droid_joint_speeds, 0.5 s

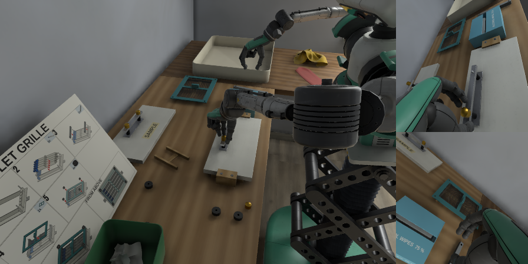R joints 75 104 -67 136 71 -57 41, 411 -342 155, 0 -1 -100, 100 0 0, 34, tips 14 23 124, 24 71 126, 7 72 126, -10 40 66, -21 39 60. L joints 122 53 -128 121 85 -30 12, 444 88 77, -1 0 -100, -55 84 1, 33, tips 15 -23 124, 24 -71 125, 7 -70 125, -10 -40 66, -22 -39 60. Torso joints 223. Camera 334 862 638, 21 -79 -57, -97 -25 0

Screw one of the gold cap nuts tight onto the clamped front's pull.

[-0.07, 0.00, 0.04, -0.01, -0.01, 0.03, 0.01, 0.65, 0.000, 0.000, 0.000, 0.000, 0.000, 0.000, 0.000, 0.000, 0.000, 0.000, 0.000, 0.000, 0.000, 0.000, 0.000, -0.48, -0.16, 0.52, 0.26, -1.18, -1.27, 2.39, 0.66, 0.000, 0.000, 0.000, 0.000, 0.000, 0.000, 0.000, 0.000, 0.000, 0.000, 0.000, 0.000, 0.000, 0.000, 0.000, 0.004]
